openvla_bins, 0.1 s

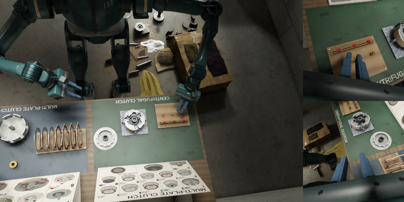R -313 -36 1069, 57 32 76, -1 93 -38, 29. L 141 42 1240, -33 82 47, -92 -39 3, 11. Base. Camera 2036, 13 -37 -92

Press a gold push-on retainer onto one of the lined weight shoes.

128 128 128 128 128 128 67 111 127 124 128 127 128 0 128 128 128
